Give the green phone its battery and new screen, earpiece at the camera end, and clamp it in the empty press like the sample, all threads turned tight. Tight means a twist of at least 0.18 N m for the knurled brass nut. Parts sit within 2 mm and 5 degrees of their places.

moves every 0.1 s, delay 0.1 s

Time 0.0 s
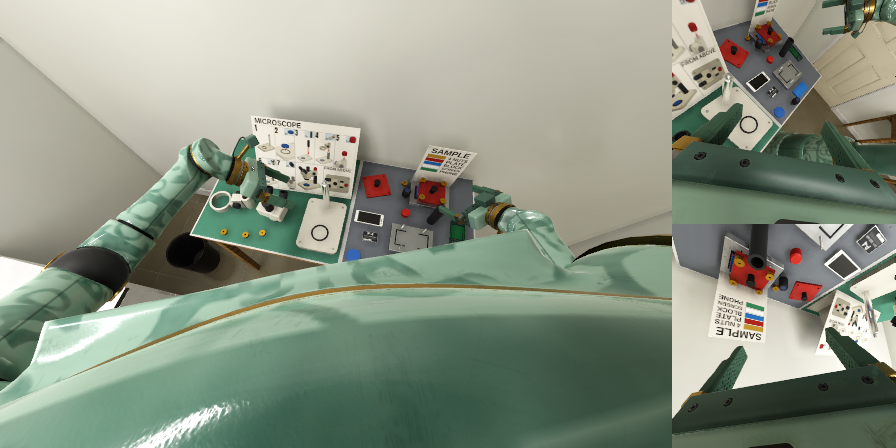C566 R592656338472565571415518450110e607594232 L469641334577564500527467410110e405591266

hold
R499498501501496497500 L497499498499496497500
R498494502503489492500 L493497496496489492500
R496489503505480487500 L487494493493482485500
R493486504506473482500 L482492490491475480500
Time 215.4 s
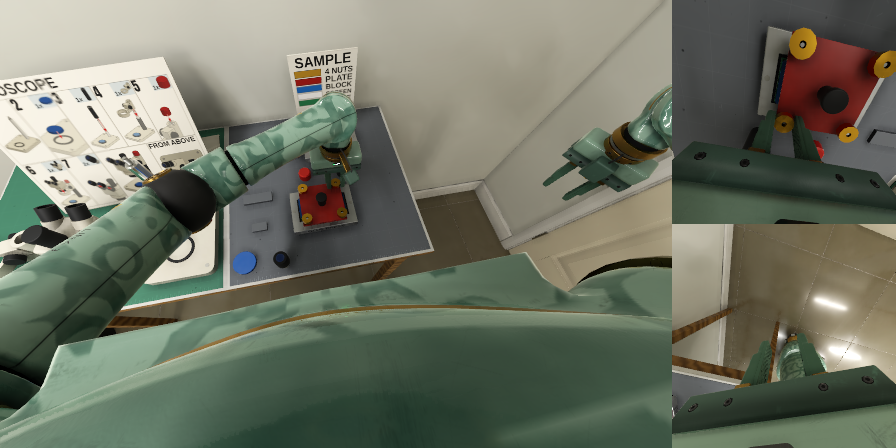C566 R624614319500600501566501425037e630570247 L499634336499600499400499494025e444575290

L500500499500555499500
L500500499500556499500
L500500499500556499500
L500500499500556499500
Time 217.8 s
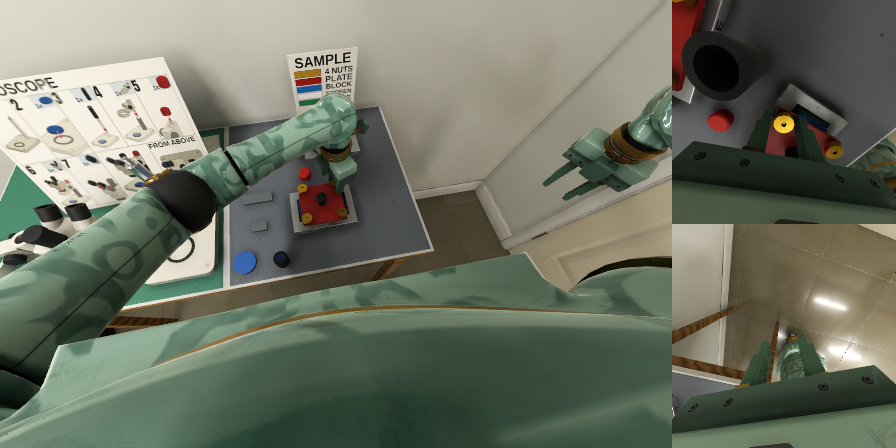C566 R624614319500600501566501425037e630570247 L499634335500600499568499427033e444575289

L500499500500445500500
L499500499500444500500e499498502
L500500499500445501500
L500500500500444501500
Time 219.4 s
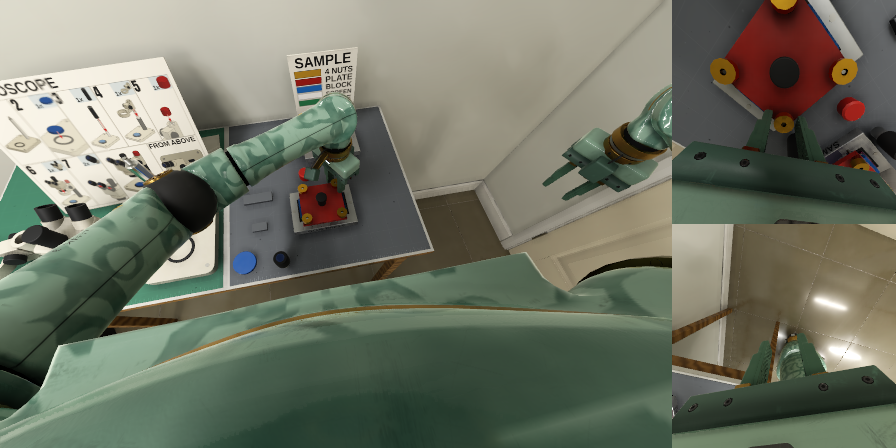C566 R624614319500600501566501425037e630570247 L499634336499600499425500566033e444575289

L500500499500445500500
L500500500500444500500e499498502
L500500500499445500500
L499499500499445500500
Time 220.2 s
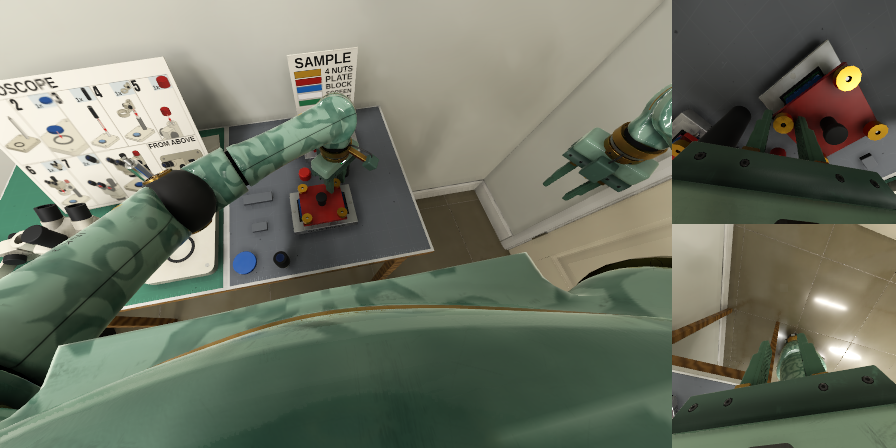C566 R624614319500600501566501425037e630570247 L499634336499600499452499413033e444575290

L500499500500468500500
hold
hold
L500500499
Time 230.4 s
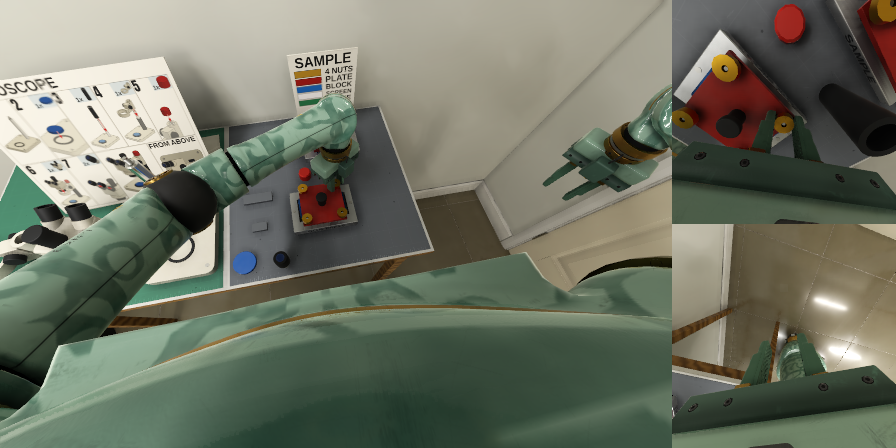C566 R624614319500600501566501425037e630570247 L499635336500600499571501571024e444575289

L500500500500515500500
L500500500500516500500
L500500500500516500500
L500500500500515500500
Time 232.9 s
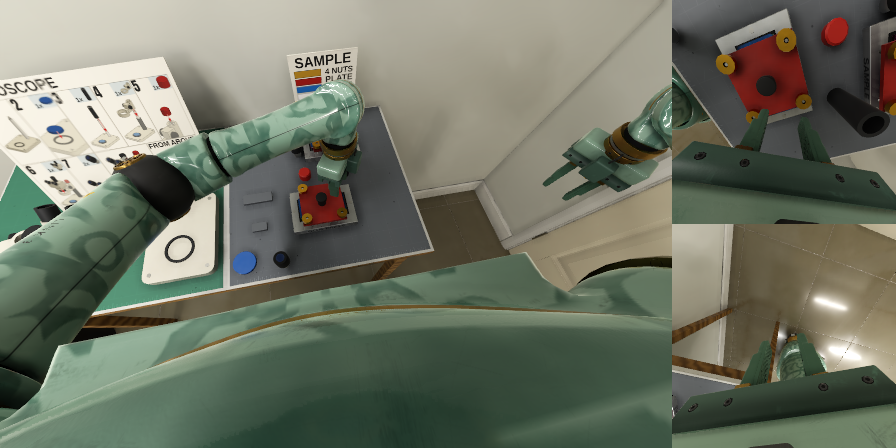C566 R624614319500600501566501425037e630570247 L502622327501600500524500597042e437570292

L503499489500466500500
L503499489500466501500
L502499490499467500500
L502499489499466500500
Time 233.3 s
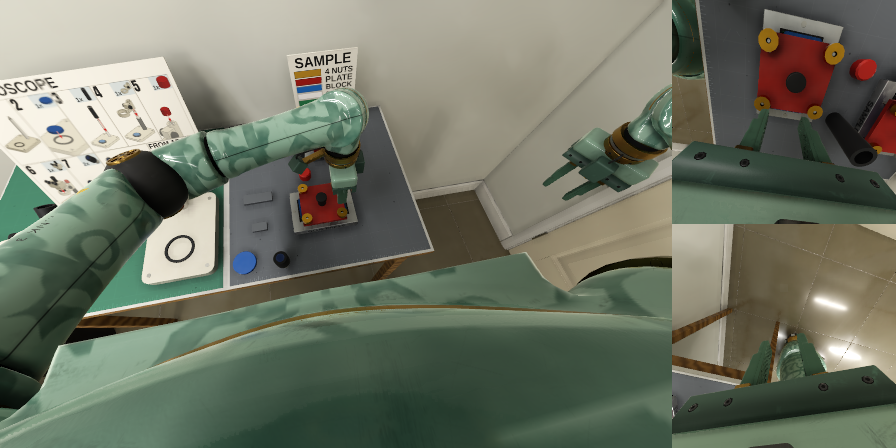C566 R624614319500600501566501425037e630570247 L503622323500600500480500598042e437568293

L502499489499466500500
L502499489500467500500e498498501
L502499489500467500500e498499500
L502500489499467500500
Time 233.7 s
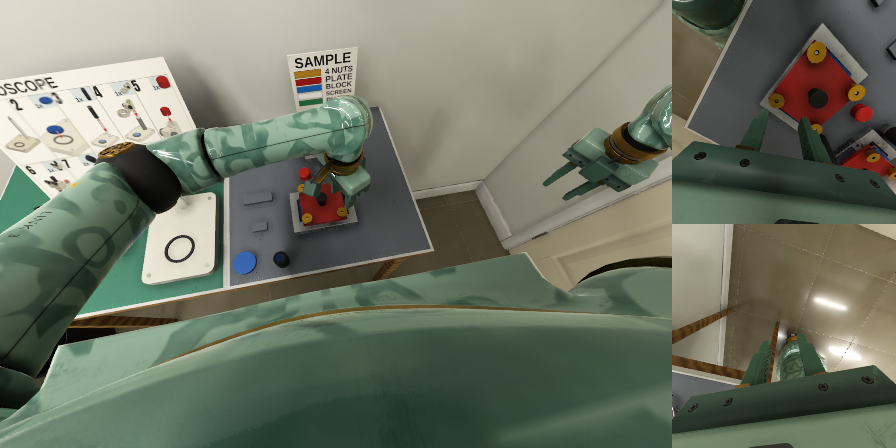C566 R624614319500600501566501425037e630570247 L504622318500600500435500576042e435567293

L502500491499470500500
L502502492499475500500
L501507494500483500500
L500510497500491500500
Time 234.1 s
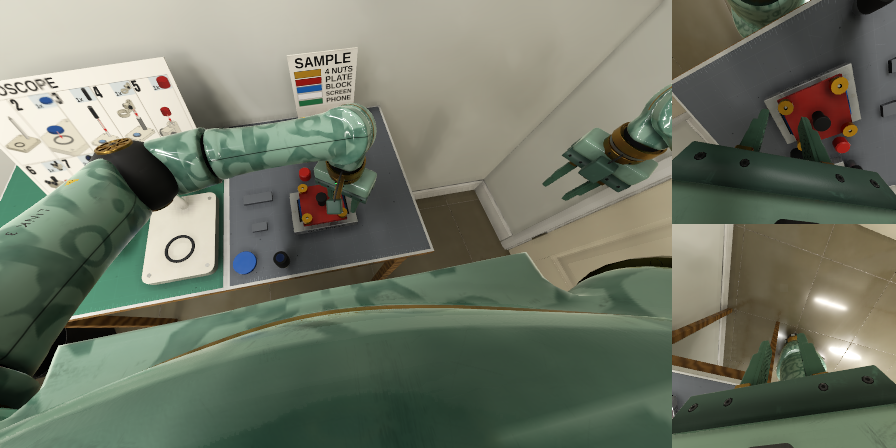C566 R624614319500600501566501425037e630570247 L504623314500600500408500540042e435565294

L500508498500496500500
hold
hold
L500499500
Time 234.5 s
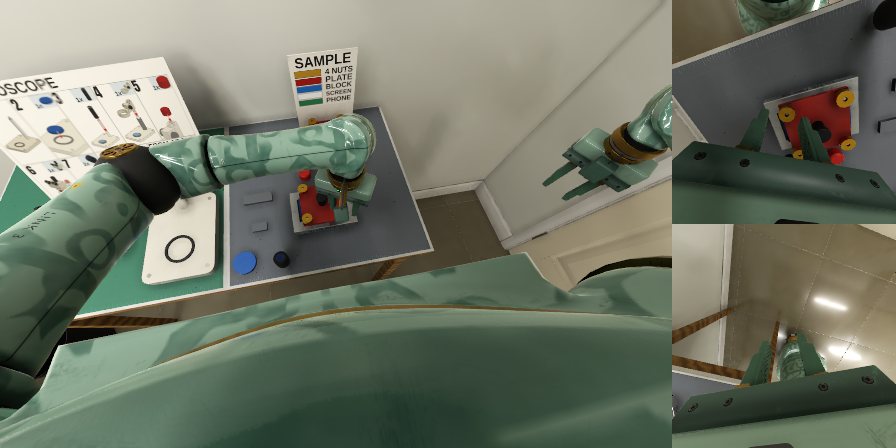C566 R624614319500600501566501425037e630570247 L505626313500600500405500532042e435567293

hold
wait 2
L498509502500501501500
L496517504500502501500
L497518503
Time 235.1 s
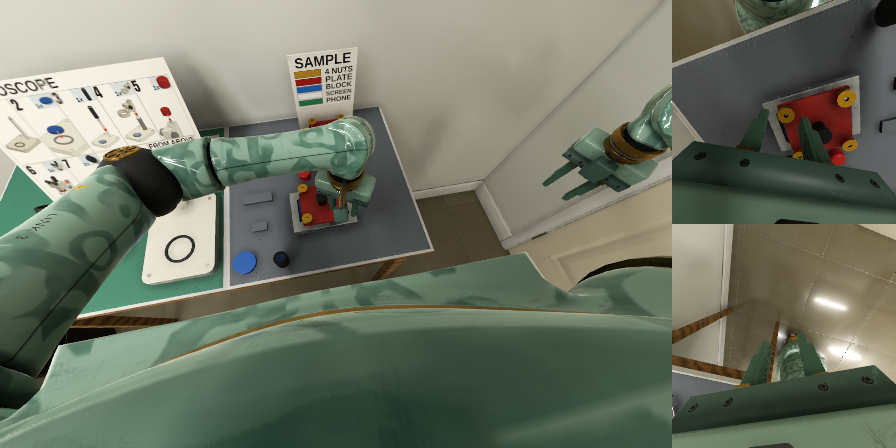C566 R624614319500600501566501425037e630570247 L504628314499600500406499533042e435568293

L499515501
L500508499
L500502499
hold
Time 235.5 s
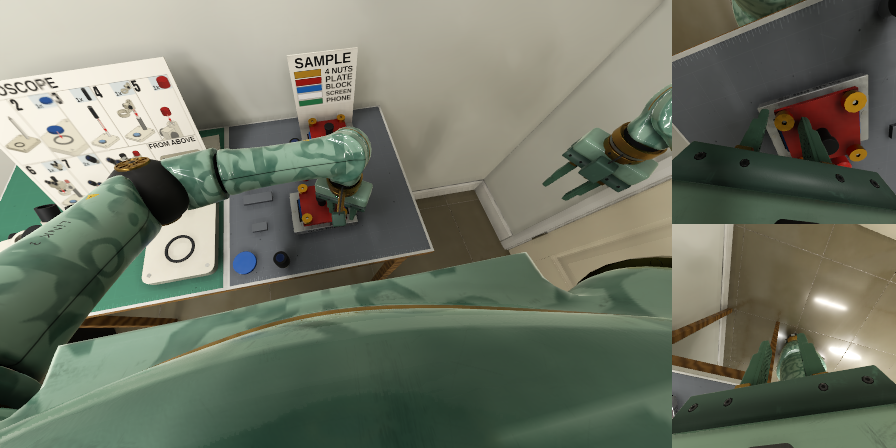C566 R624614319500600501566501425037e630570247 L504633314499600500406499534042e436571291

L499500500500500500460
L499500500500500500460
L500500500500500500463
hold
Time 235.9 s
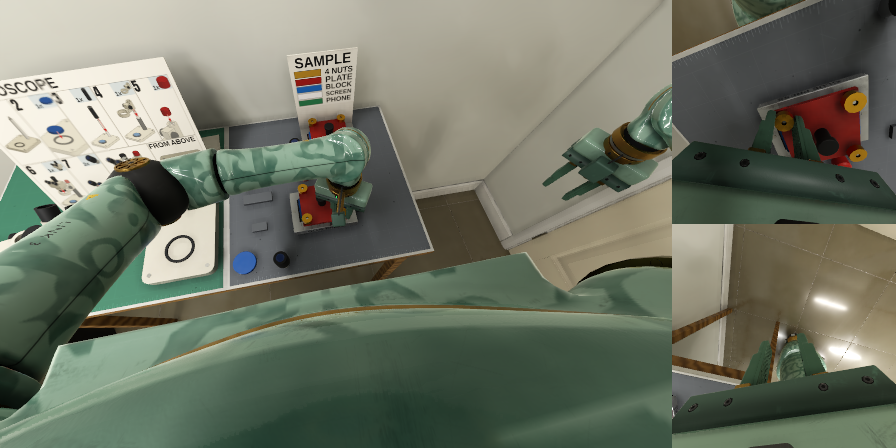C566 R624614319500600501566501425037e630570247 L504634314499600500406499534024e436571291

hold
hold
L500500500500522500500
L499500500500545500500
L499500500500554500500e500506497
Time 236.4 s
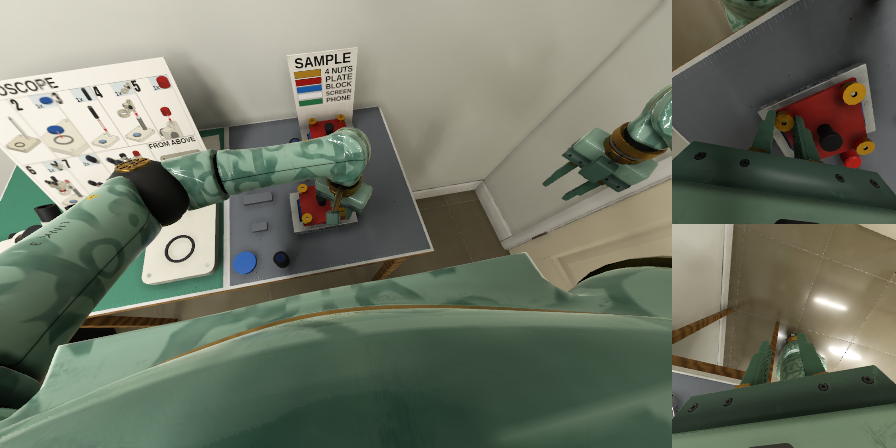C566 R624614319500600501566501425037e630570248 L504634314499600500416500554024e436572291

L499500500500554500500
L499500500500554500500
L499500500500554500500
L499500500500554500500
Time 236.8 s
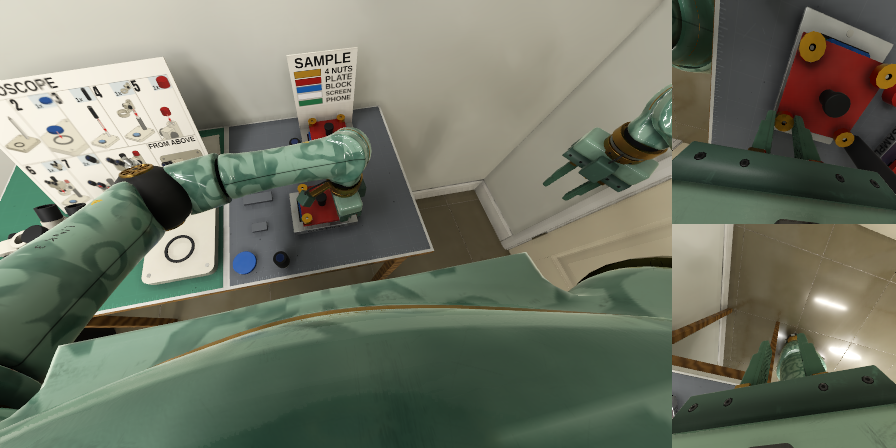C566 R624614319500600501566501425037e630570248 L504634314499600500482500598024e436573290

L499500500500554500500
L499500501499554499500
L499500501499554499500e500505497
L499500501500554500500
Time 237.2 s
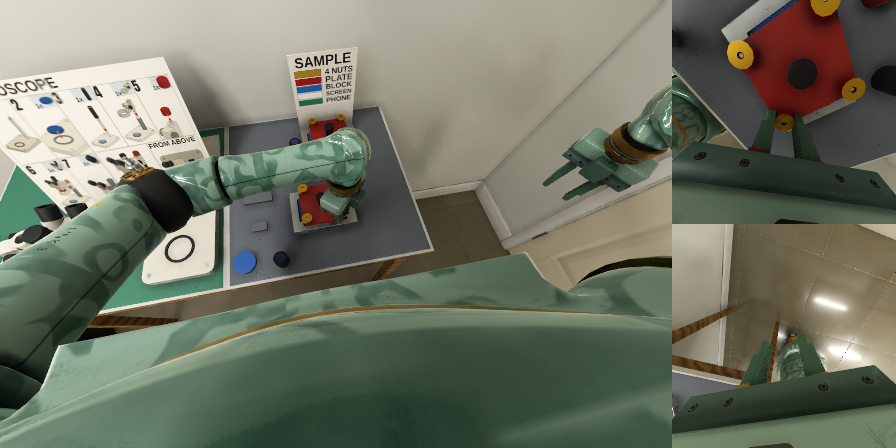C566 R624614319500600501566501425037e630570248 L504634314500600499560501580024e436574290

L499500501501554500500
L499500501501554500500
L499499501500554500500
L499499501500554499500
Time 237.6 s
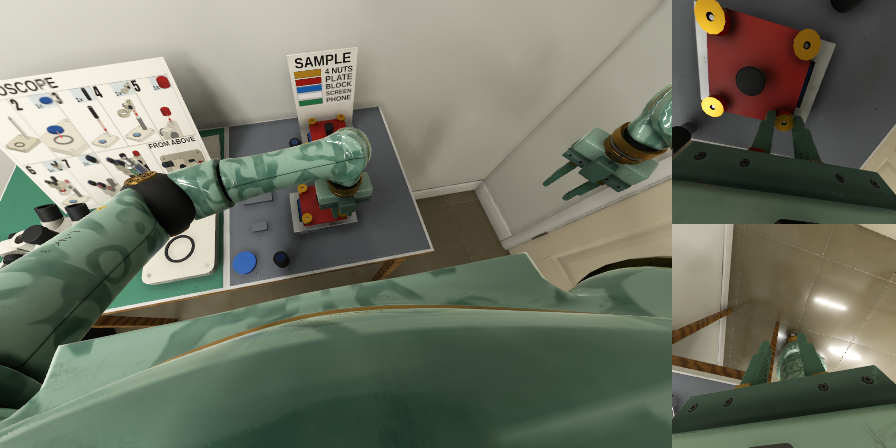C566 R624614319500600501566501425037e630570248 L504634314499600499599501511024e437576289

L499500501500554499500
L500500501500554499500e500505497
L500500501500554499500
L500499501500554499500
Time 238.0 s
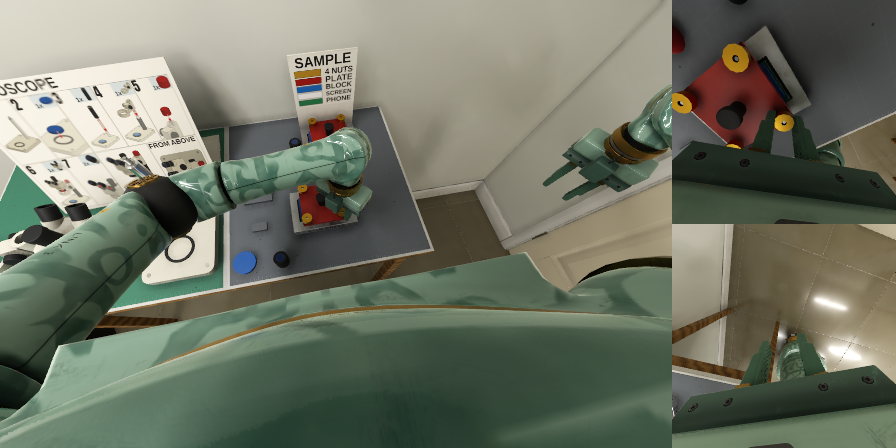C566 R624614319500600501566501425037e630570248 L504634314498600499576501435024e437577288

L500499501500554499500
L500499501500555499500
L500499501500551499500
L500499501500532499500
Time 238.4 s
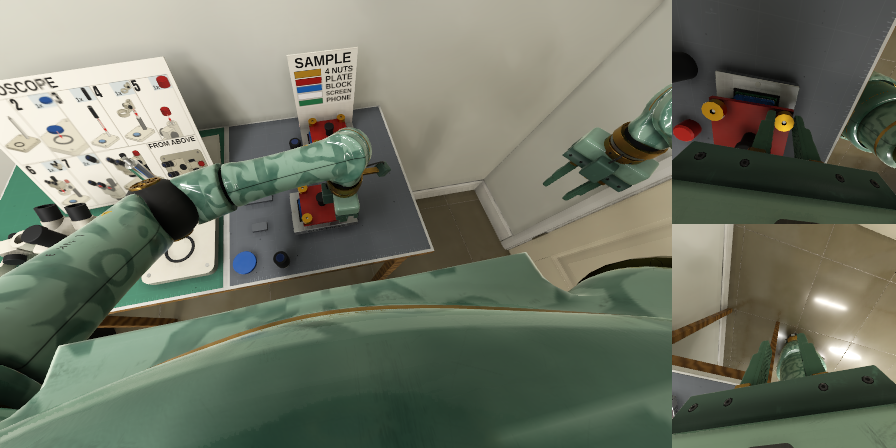C566 R624614319500600501566501425037e630570247 L504634314499600500506500400025e437578288

L500500500500492500500
hold
hold
hold
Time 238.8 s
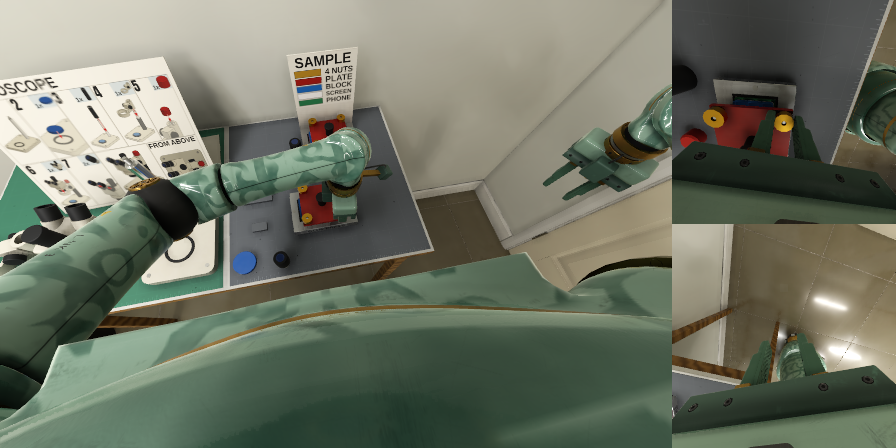C566 R624614319500600501566501425037e630570247 L504634314499600500504500400025e437578288

hold
L500500500500481500510
L500500500500462500508
L500500500500454500500
L500499499500454501500
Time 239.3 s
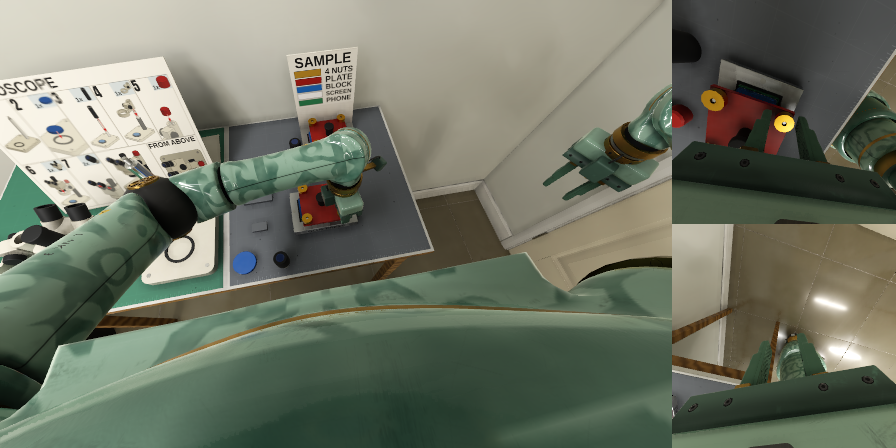C566 R624614319500600501566501425037e630570247 L504634314499600499540500408035e437577288

L499499499500455501500
L500500500501455500500e500501500
L500500500501454500500
L500499500500454500500
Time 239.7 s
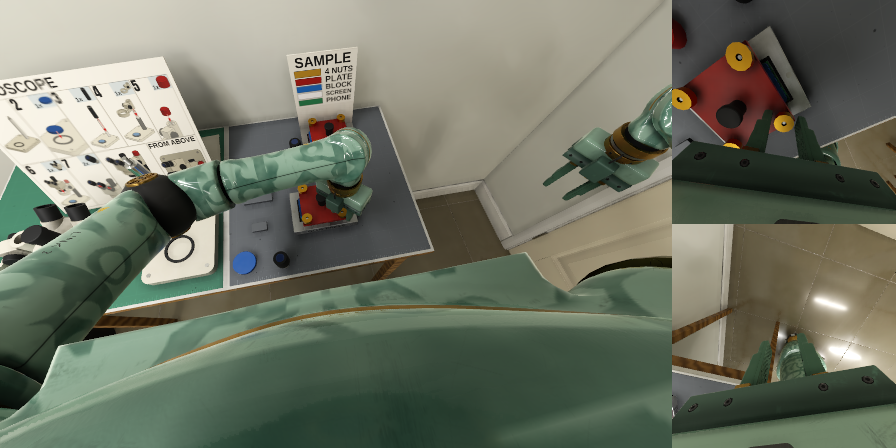C566 R624614319500600501566501425037e630570247 L504634314499600500589501454033e437576289

L500499500500454500500
L500500499500458500500
L499500499500473500500
L499500500500490500500
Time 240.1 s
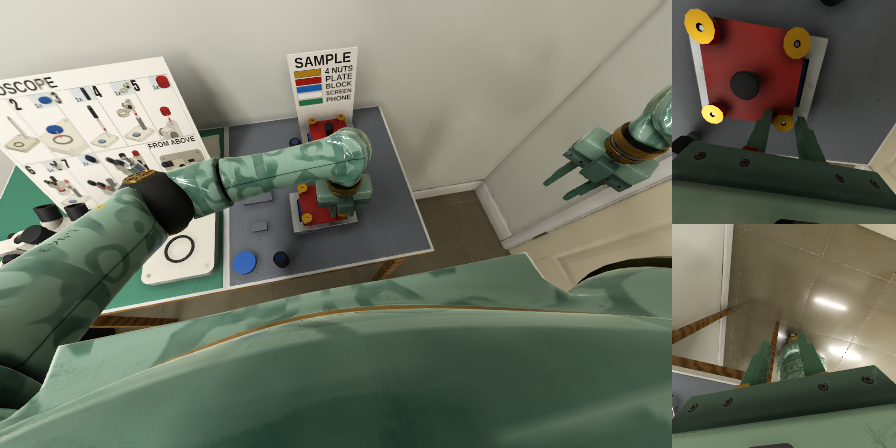C566 R624614319500600501566501425037e630570247 L504634314499600500599501516033e436575289

L500499500
hold
L500499500500501500467
L500500500500506500500
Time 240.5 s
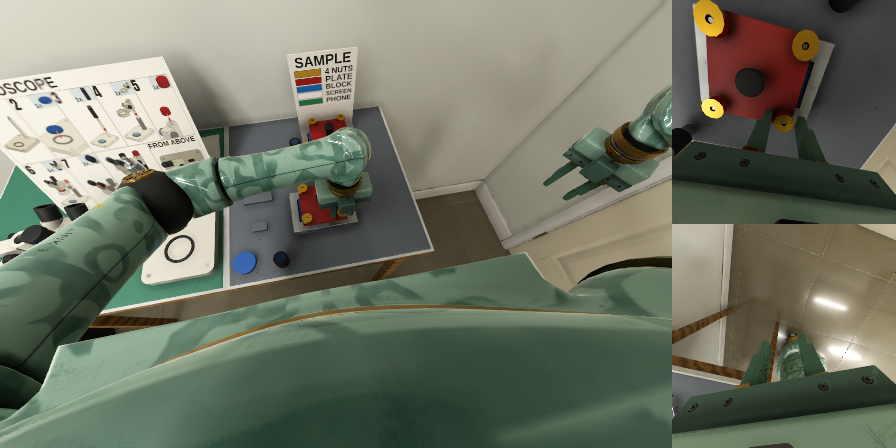C566 R624614319500600501566501425037e630570247 L504633314499600500598501519033e436575289

L500500499500511500500
L500500499500514500500
L500500499500514500500
L500500500500499500500
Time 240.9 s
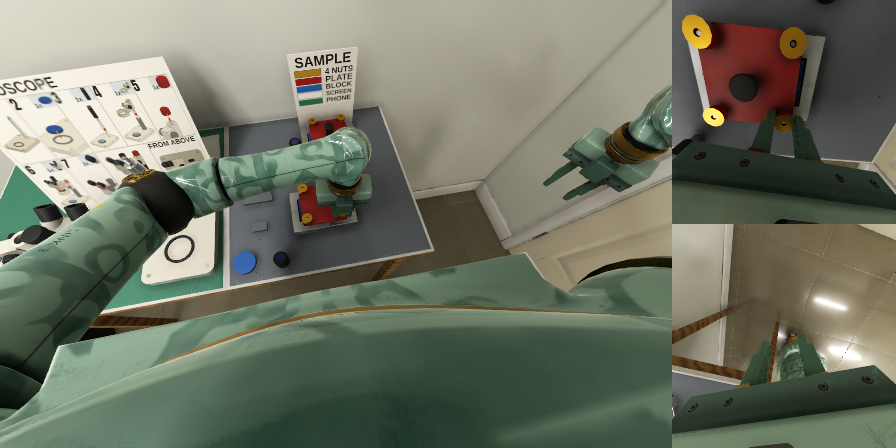C566 R624614319500600501566501425037e630570247 L504633314499600500600501504025e436575289

hold
hold
hold
hold
L500500499500506500500
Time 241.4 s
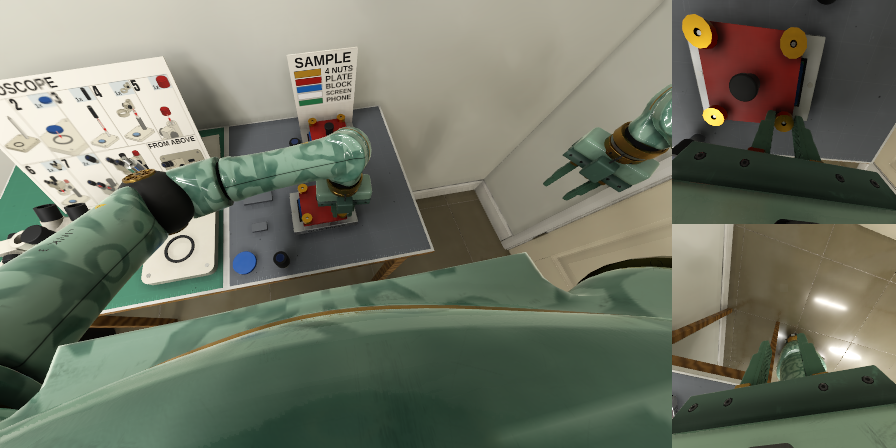C566 R624614319500600501566501425037e630570247 L504633314499600500600501507025e436575289

L500500499500511500500
L500500499500514500500
L500499500500515500500
L500499500500515500500
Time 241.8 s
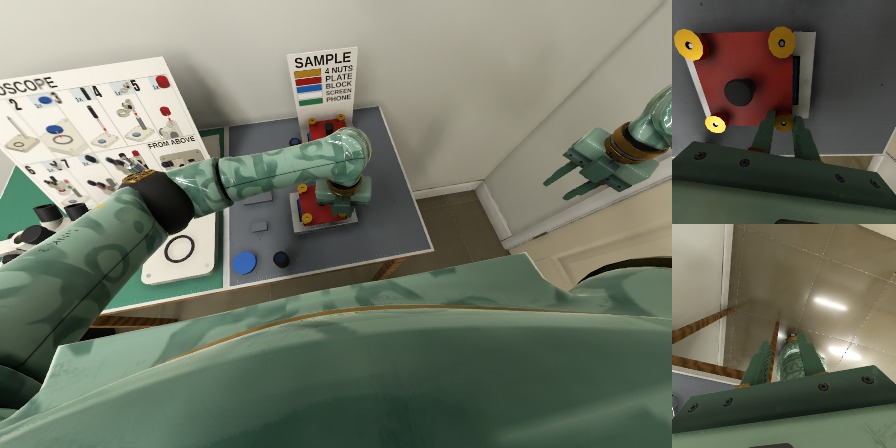C566 R624614319500600501566501425037e630570247 L504633314499600500600501491025e436575289

L500500500500515500500
L500500499500515500500
L500500499500515500500
L500500500500514500500
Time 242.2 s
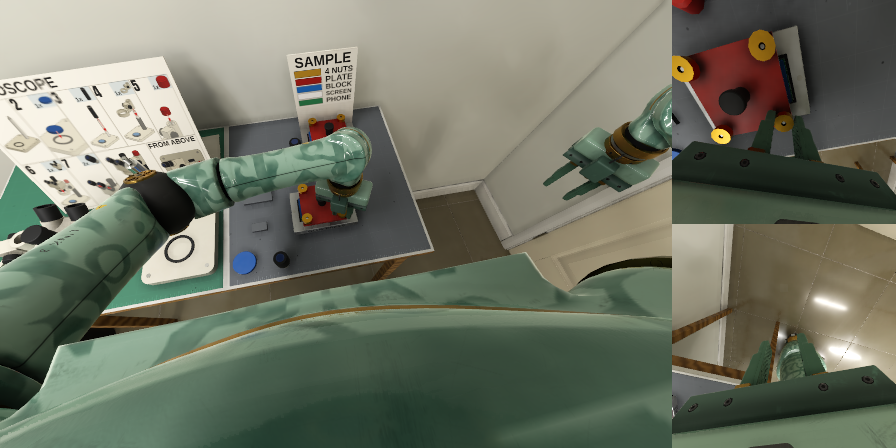C566 R624614319500600501566501425037e630570247 L504633314499600500595501470025e437575289

L500500500500513500512
L500500499500509500500
hold
L499499500
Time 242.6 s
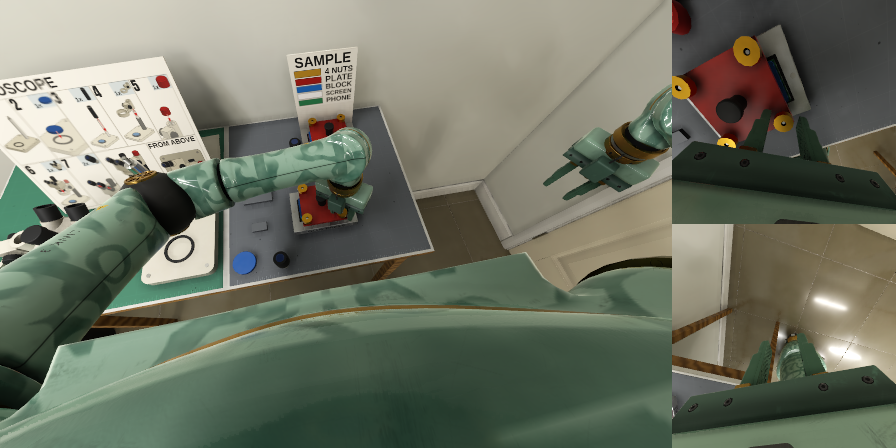C566 R624614319500600501566501425037e630570247 L504633314499600499590501456037e437575289

hold
hold
hold
L500489499
L500476500502500499500
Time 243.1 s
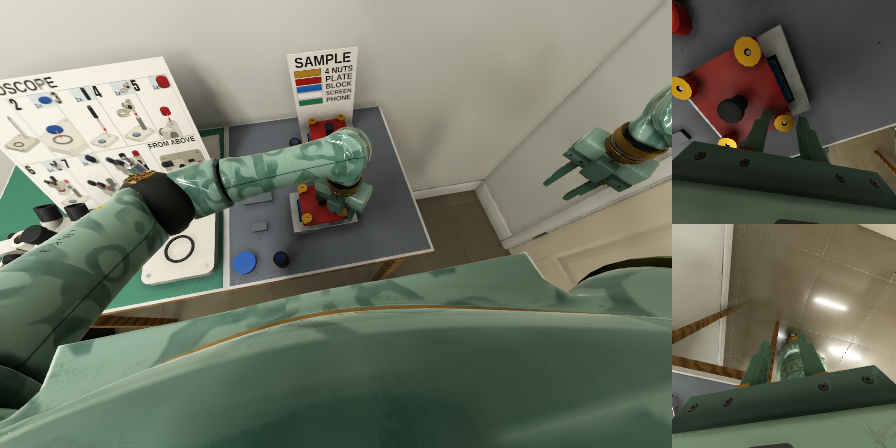C566 R624614319500600501566501425037e630570247 L504633314499600499590501456037e436575289

L501464502508500496500
L502457503515500492500
L502458504521500489500e477495499
L502462506524500488500
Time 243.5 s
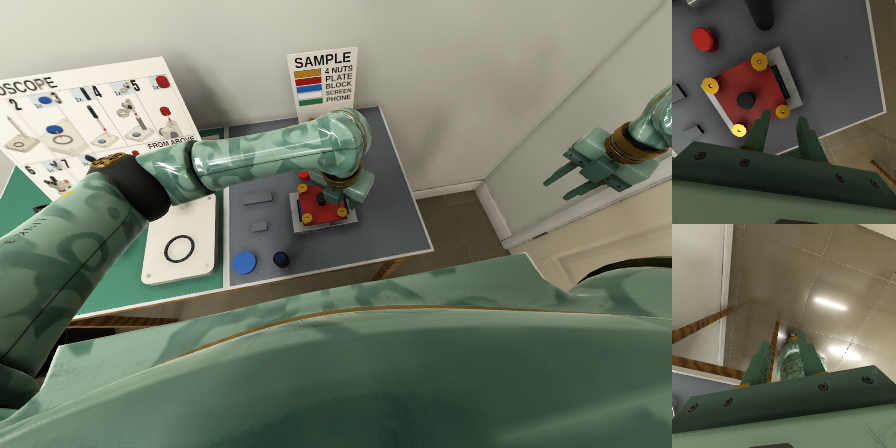C566 R624614319500600501566501425037e630570247 L504615316510597520590500456037e428569291

L503464506525500487500
L503463506526500487500
L503468505523500488500
L502473503519500490500
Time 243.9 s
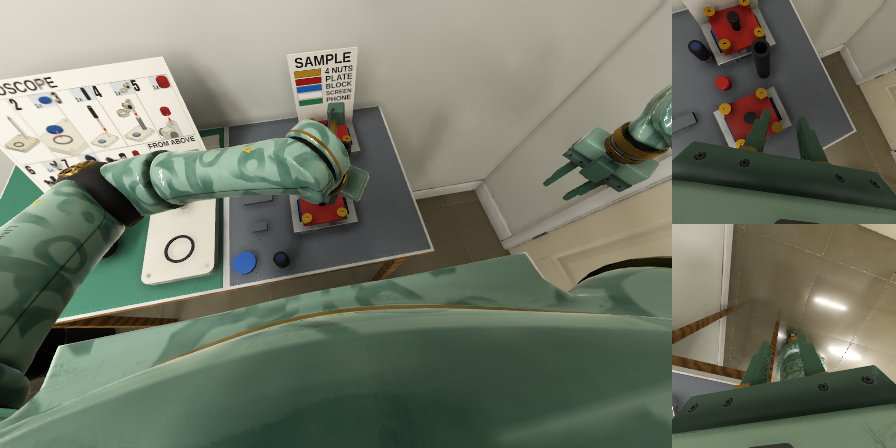C566 R624614319500600501566501425037e630570247 L506600318526580553590500456037e420571289

L501481502514500493500
L501487502509500496500
L501493501505500498500
hold
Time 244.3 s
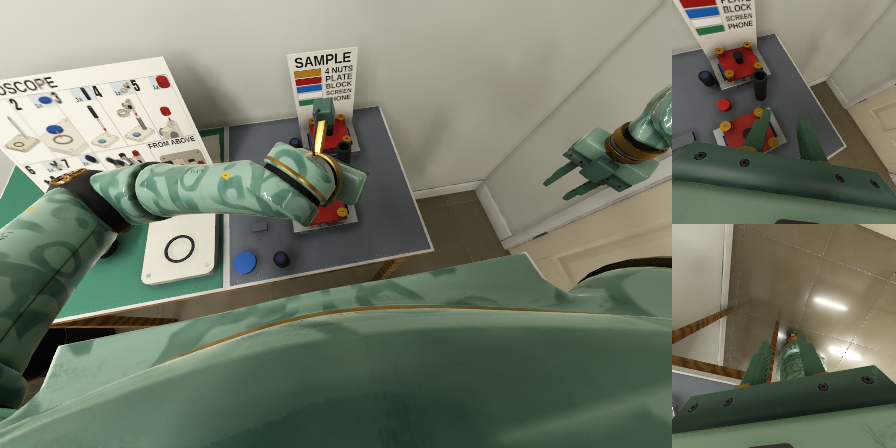C566 R624614319500600501566501425037e630570247 L506594319532570564590500456037e418572287

hold
hold
hold
hold
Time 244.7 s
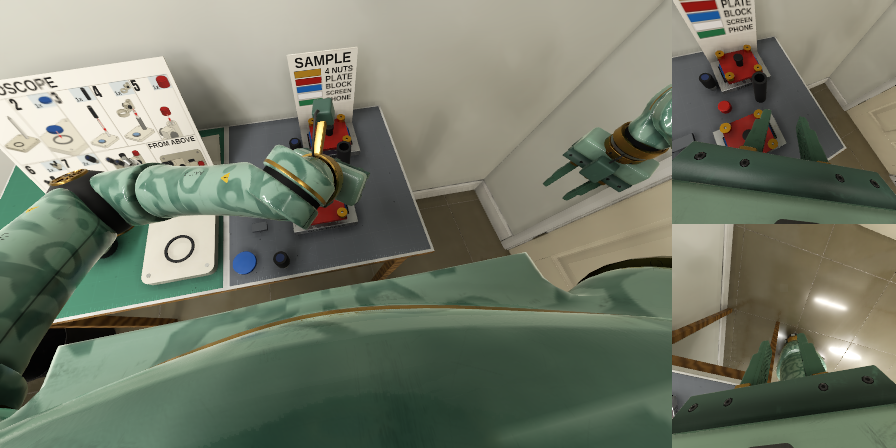C566 R624614319500600501566501425037e630570247 L506593319532569565590500456037e418572287

hold
hold
hold
hold
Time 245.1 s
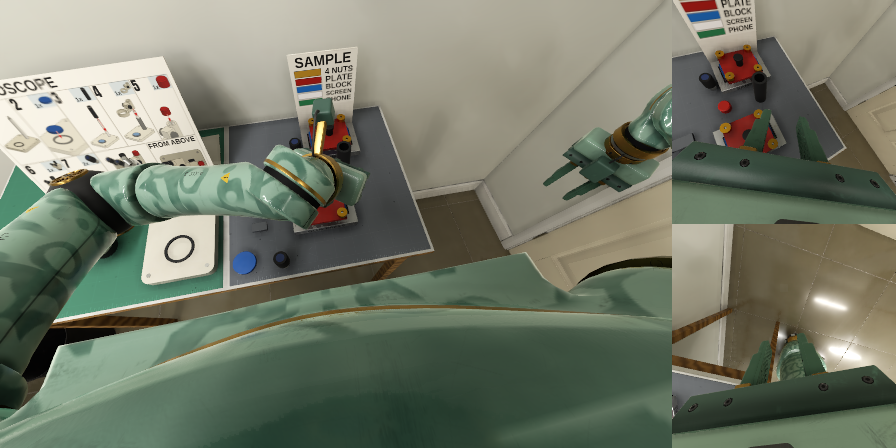C566 R624614319500600501566501425037e630570247 L506593319532569565590500456037e418572287

done
